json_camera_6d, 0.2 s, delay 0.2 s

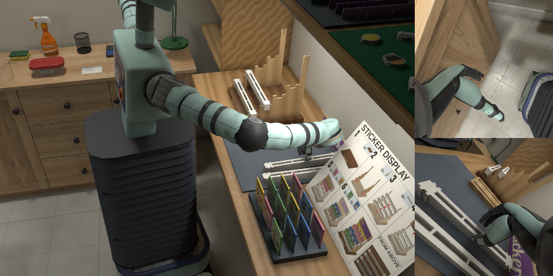R 339 63 1419, 1 78 62, -21 -60 77, 31, tips 13 18 105, 18 61 105, 3 61 106. L -315 -188 2012, -6 100 6, -10 5 -99, 81, tips 13 10 103, 18 -89 104, 3 -90 105. Base. Camera 1844, -1 -79 -62
{"right": {"position": [0.339, 0.063, 1.419], "rotation": [-0.977, 0.138, -0.163, -0.213, -0.605, 0.767], "gripper": 0.031, "thumb": [0.013, 0.018, 0.105], "index": [0.018, 0.061, 0.105], "middle": [0.003, 0.061, 0.106]}, "left": {"position": [-0.315, -0.188, 2.012], "rotation": [0.994, 0.063, -0.093, -0.096, 0.051, -0.994], "gripper": 0.081, "thumb": [0.013, 0.010, 0.103], "index": [0.018, -0.089, 0.104], "middle": [0.003, -0.090, 0.105]}, "base": [0.000, 0.000, 0.000]}

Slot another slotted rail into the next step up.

{"right": {"position": [0.340, 0.062, 1.420], "rotation": [-0.977, 0.137, -0.162, -0.213, -0.604, 0.768], "gripper": 0.031, "thumb": [0.013, 0.018, 0.105], "index": [0.017, 0.061, 0.105], "middle": [0.003, 0.061, 0.106]}, "left": {"position": [-0.315, -0.188, 2.012], "rotation": [0.994, 0.064, -0.093, -0.096, 0.052, -0.994], "gripper": 0.081, "thumb": [0.013, 0.010, 0.103], "index": [0.018, -0.089, 0.104], "middle": [0.003, -0.090, 0.105]}, "base": [0.000, 0.000, 0.000]}
